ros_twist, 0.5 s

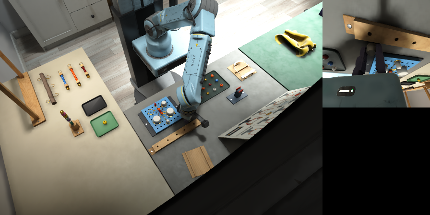R 588 -173 29, 0 -1 -100, 43 -90 1, 21. Camera 955 -460 900, -48 22 -85, 52 85 -7

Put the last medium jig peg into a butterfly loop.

twist: {linear: {x: -0.004, y: -0.002, z: 0.046}, angular: {x: 0.00, y: 0.00, z: 0.00}}
gripper: {position: 0.000}
